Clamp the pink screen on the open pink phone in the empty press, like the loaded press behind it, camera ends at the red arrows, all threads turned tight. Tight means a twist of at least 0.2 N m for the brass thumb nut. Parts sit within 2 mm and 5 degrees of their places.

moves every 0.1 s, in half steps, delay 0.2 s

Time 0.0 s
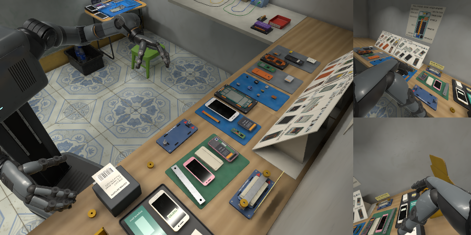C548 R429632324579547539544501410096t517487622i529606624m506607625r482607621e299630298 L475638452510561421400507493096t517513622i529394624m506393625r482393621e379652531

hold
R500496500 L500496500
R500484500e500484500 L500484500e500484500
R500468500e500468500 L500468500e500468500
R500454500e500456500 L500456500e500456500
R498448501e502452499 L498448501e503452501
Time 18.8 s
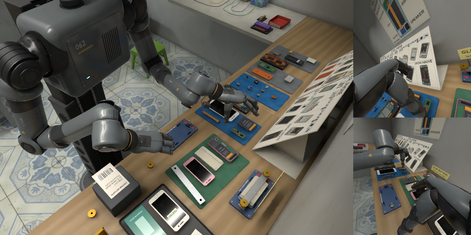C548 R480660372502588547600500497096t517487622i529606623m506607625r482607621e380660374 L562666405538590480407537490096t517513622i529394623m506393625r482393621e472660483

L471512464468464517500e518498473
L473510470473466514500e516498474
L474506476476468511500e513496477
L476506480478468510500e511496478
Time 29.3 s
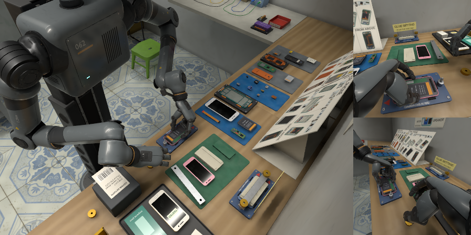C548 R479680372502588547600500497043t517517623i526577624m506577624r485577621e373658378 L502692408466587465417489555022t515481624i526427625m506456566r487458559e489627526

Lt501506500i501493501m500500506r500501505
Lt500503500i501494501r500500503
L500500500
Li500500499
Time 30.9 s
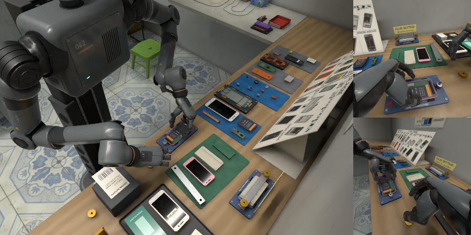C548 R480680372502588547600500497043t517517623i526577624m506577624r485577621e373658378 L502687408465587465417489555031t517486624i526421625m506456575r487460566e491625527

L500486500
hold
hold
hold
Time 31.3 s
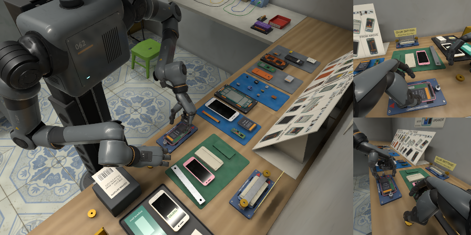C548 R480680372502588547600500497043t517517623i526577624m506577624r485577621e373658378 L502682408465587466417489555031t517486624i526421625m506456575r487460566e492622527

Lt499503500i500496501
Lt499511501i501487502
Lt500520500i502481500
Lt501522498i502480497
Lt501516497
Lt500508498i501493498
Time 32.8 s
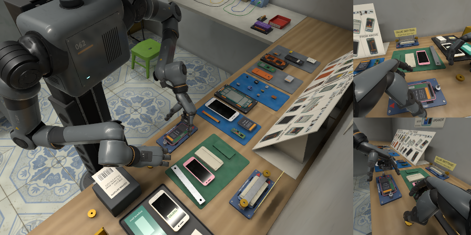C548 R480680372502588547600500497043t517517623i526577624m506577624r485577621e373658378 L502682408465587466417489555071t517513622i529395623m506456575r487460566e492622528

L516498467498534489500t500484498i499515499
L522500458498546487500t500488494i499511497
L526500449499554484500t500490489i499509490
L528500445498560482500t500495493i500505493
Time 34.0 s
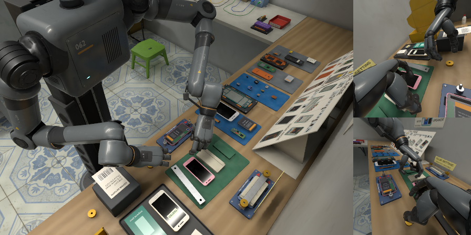C548 R480680372502588547600500497043t517517623i526577624m506577624r485577621e373658379 L516683382476597496505506600030t517485613i527422615m506456574r487459566e527605491

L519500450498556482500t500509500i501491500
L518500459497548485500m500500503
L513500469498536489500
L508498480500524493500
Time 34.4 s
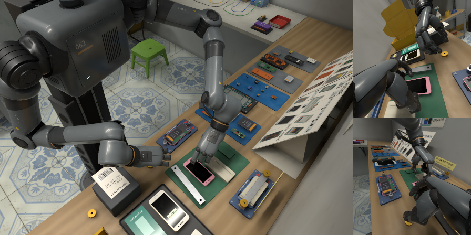C548 R480680372502588547600500497043t517517623i526577624m506577624r485577621e373658379 L522683370488599502548504588030t517485612i527421613m506456574r487460566e530607472

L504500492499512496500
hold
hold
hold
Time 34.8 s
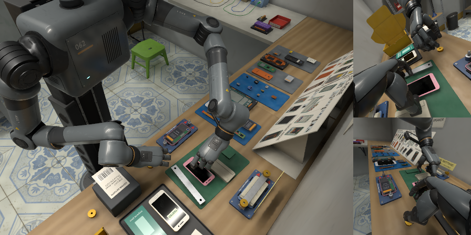C548 R480680372502588547600500497043t517517623i526577624m506577624r485577621e373658378 L524683365494600503564501576034t517488611i527419613m506456575r487459566e529608463

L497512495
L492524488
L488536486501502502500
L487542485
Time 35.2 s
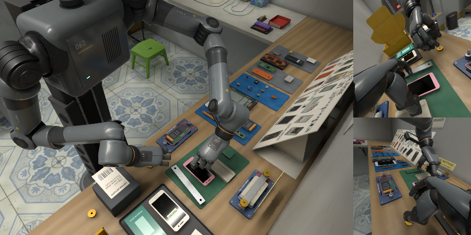C548 R480680372502588547600500497043t517517623i526577624m506577624r485577621e373658378 L524684365494600503564501576034t517488611i527419613m506456575r487459566e529609463

L492538488
L497526495e495508489
L500514500
hold
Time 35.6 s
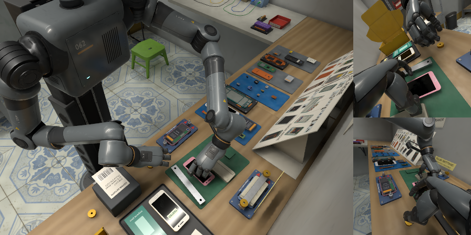C548 R480680372502588547600500497043t517517623i526577624m506577624r485577621e373658378 L522692362493600504565502576034t517488611i527419613m506456575r487459566e526614458

hold
hold
L498504501
L498510501
L498512501
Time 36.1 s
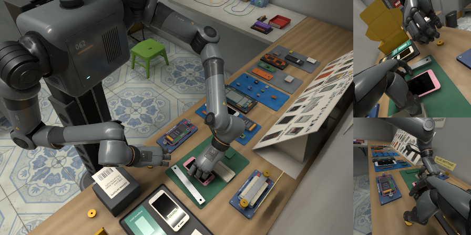C548 R480680372502588547600500497043t517517623i526577624m506577624r485577621e373659378 L522694362494600503565502576034t517488611i527419613m506456575r487459566e526614458

L498510501
L499512503
L501514502
L502514503
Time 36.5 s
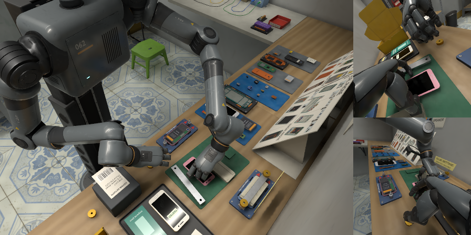C548 R479680372502588547600500497043t517517623i526577624m506577624r485577621e373658378 L521695362494600503565501576034t517488611i527419613m506456575r487459566e526615457

hold
Lt500501502
hold
Lt500497498i500503496
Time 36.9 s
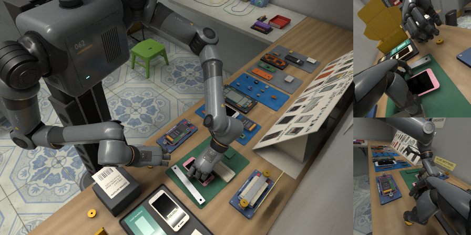C548 R479680372502588547600500497043t517517623i526577624m506577624r485577621e373658379 L521696362495600504565501576034t517488611i527419613m506456575r487459566e526615457

L502508503t500500499i500505496
L501504502t500501500i500505497
L500502500t500498500i500502500
Lt500493499i500505500m500500497r500500498
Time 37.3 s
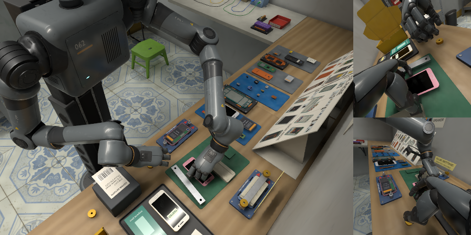C548 R479680372502588547600500497043t517517623i526577624m506577624r485577621e373659379 L521696362495600504565500576031t517487610i527421610m506456575r487459566e526615457

L501502502t500488498i499508499r500500497
Li499509498m500500497
Lm500500497r500500497
Li499510497m500500497r500500497
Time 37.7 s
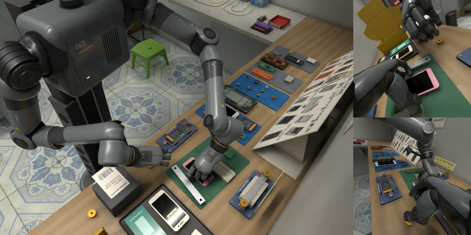C548 R479680372502588547600500497043t517517623i526577624m506577624r485577621e373659378 L521696362494600504565501576031t517487610i527421611m506456573r487459565e526615457

Lm500500497r500500497
Lm500500497r500500497
L500500500
L500486500m500500497r500499497
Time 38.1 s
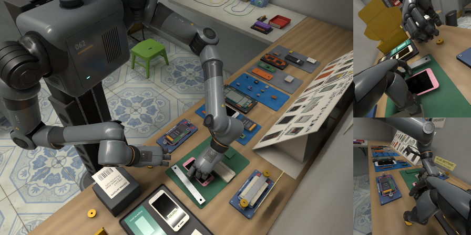C548 R479680372502588547600500497043t517517623i526577624m506577624r485577621e373659378 L521696362494600503565501576031t517486610i527421611m506456569r487459561e526615457

L501470502
L498456504500496500500t502490498m500500497
L493452512500488500500m500499498r500499499e517466532
L490460528500470500500
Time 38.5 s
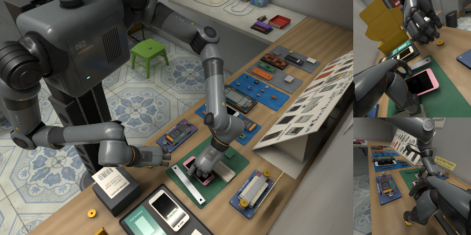C548 R480680372502588547600500497043t517517623i526577624m506577624r485577621e373659378 L521693362494600503565501576031t516486610i527421611m506456566r487459558e526614458

L483474546500454500500
L476486557500444500500
L474492561500440500500
L471496561498438501500
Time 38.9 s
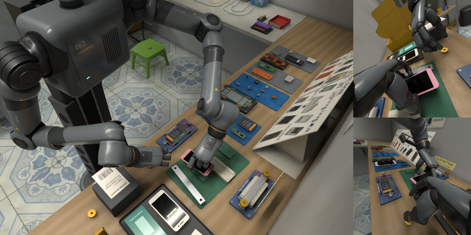C548 R480680372502588548600500497043t517517623i526577624m506577624r485577621e373659378 L519685368494600503548501588032t517486610i527421611m506455564r486458557e530606470

L470494559498438501500
L472494558498438501500
L477496559500438500500
L478498561502436499500
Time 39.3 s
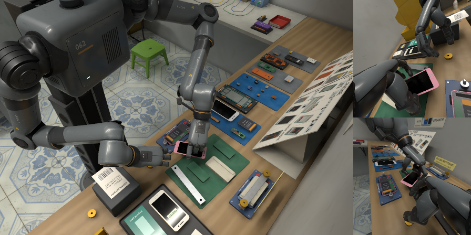C548 R480680372502588548600500497043t517517623i526577624m506577624r485577621e373659378 L513683381493600499505501600032t517486610i527421611m506455564r486458557e527607490

L477496559502436499500
L477496559500436500500
L477498559502438499500
L479504558502440499500
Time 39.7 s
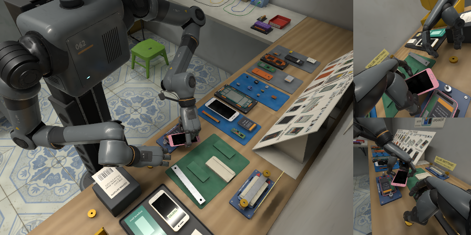C548 R480680372502588548600500497043t517517623i526577624m506577624r485577621e373659378 L507682395494600496455501589032t517486610i527421611m506455564r486458557e513619508

L482510551502444499500
L487530538502460499500
L493546522503478498500
L498548508e488518496
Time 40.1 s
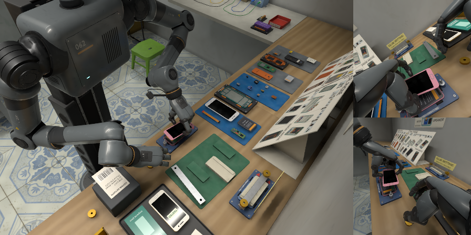C548 R480680372502588547600500497043t517517623i526577624m506577624r485577621e373659378 L503682405496600493425501566032t517486610i527421611m506455564r486458557e506625513

Re505502507 L499538503e497510495
L501520502
hold
hold
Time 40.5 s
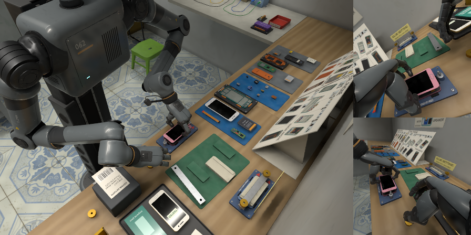C548 R480680372502588547600500497043t517517623i526577624m506577624r485577621e373659379 L502691408498600494419501559032t517486610i527421611m506455564r486458557e502630513

L500500500
L500502500
L500510500497498502500
L501520502495498503500
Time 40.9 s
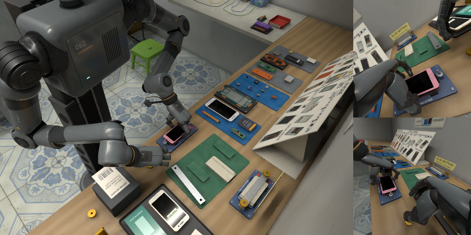C548 R479680372502588547600500497043t517517623i526577624m506577624r485577621e373659379 L502691408498600494419501559032t517486610i527421611m506455564r486458557e502630513

L499518503
L499512503
hold
L500504500
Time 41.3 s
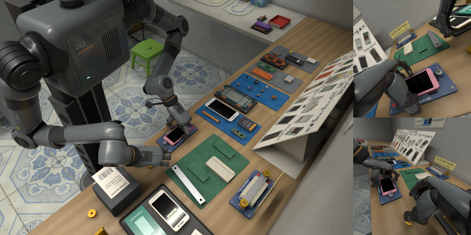C548 R480680372502588547600500497043t517517623i526577624m506577624r485577621e373659379 L502695408496600492419501558032t517486610i527421611m506455564r486458557e501630514

L499502503
hold
L499502503499500498500
hold
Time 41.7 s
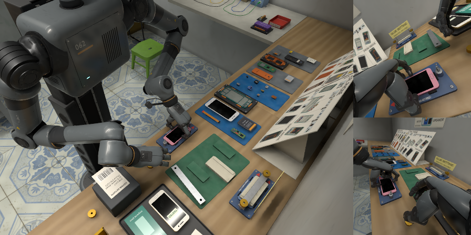C548 R479680372502588547600500497043t517517623i526577624m506577624r485577621e373659379 L502695408496600492419501558032t517486609i527421611m506455564r486458557e500630514

L500502500
L502502499
L501502497
L501502497
hold
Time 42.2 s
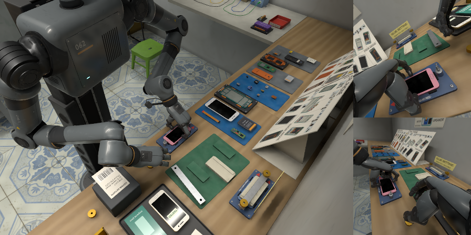C548 R479680372502588547600500497043t517517623i526577624m506577624r485577621e373659379 L502695409497600492419502558031t517486609i527422611m506455564r486458557e500630515

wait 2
Lt500492500i499509498
Lt501497502i500504501m500501505r500501504
Lt500502503i500498504m500502508r500500507
Lt500505504i500495504m500500506r500502509
Lt500506504i500494503m500499506
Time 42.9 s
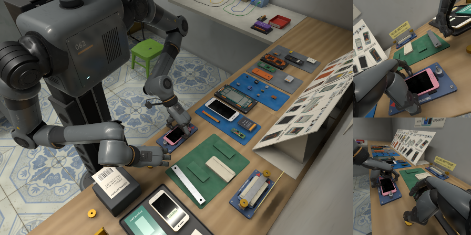C548 R479680372502588547600500497043t517517623i526577624m506577624r485577621e373659379 L502695408497600492419502558030t517485610i527422611m506456565r487458558e500631514

Lt500507504i500497502m500499504
Lt500507504i500499500m500500503
Lt501508504i500501500
Lt501508503
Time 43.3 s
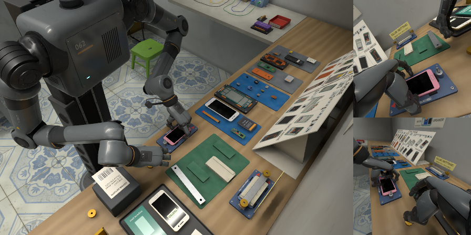C548 R479680372502588547600500497043t517517623i526577624m506577624r485577621e373659379 L502694408497600492419502558034t517487612i527416616m506456574r487460566e501630514

Lt501509503
L498508504t501509502
L496496505t501510502
L497480502t500507501
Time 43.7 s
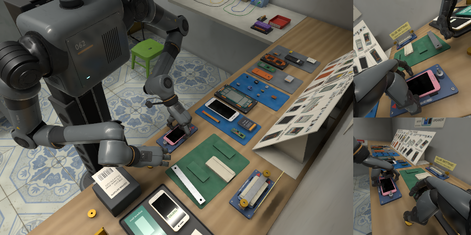C548 R479680372502588547600500497043t517517623i526577624m506577624r485577621e373659379 L502693408497600492419502558034t517487614i527417616m506456575r487460566e501630514

L500460500t500497499
L500458500
L499468498t500495499
L501480497
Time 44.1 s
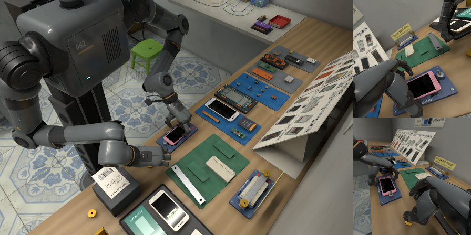C548 R480680372502588547600500497043t517517623i526577624m506577624r485577621e373659379 L502690408497600492419502558042t517495616i527417616m506456575r487460566e501629515

L500492500
hold
L500500500
Le506494498
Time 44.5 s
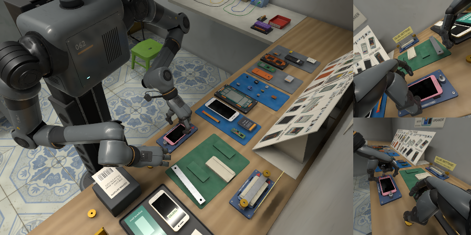C548 R480680372502588547600500497043t517517623i526577624m506577624r485577621e373659379 L502685408497600492419502558037t518490615i527417616m506456575r487460566e502628515

hold
hold
hold
Lt499501500i500499501
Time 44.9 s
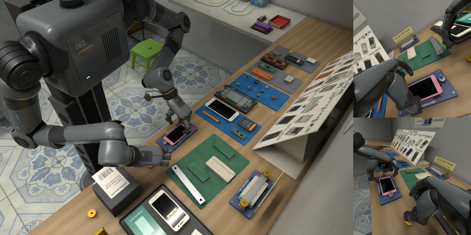C548 R480680372502588547600500497043t517517623i526577624m506577624r485577621e373659379 L502685408497600492419502558037t518490615i527417616m506456575r487460566e503627515

Lt499505504i500494506
Lt499512507i501486508
Lt500517507i501485507
Lt501517503i501489503
Li501493499
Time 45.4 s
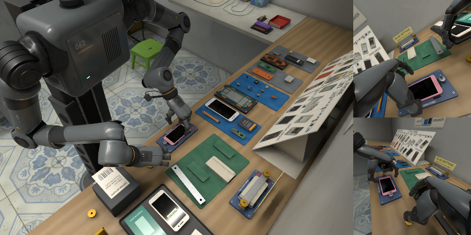C548 R480680372502588547600500497043t517517623i526577624m506577624r485577621e373659379 L502685408497600492419502558052t516499621i528405624m506456575r487460566e503627515

Lt500504499
hold
hold
R489500502500506500500 L507498493498490501500t500495501i500503500
R477498506502514499500 L515498483494480502500t500490502i499509500
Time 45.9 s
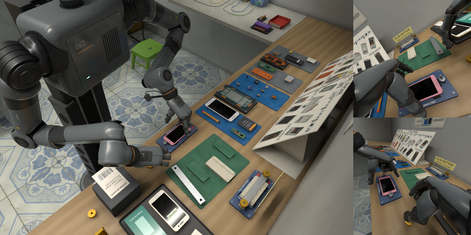C548 R480680372502588547600500497043t517517623i526577624m506577624r485577621e373659379 L502685408497600492419502558069t517512622i529399625m506456575r487460566e503627515

R465496509504520499500e450482534 L524496471490470500500t500485501i499509499
R461496510504524499500e443476537 L533496463487462499500t500486500i500507498
R466498506503520501500e449476532 L542494455486452500500t500489500i499507499
R475498505503514501500e463480520 L546494450484446501500t500497500i500504500
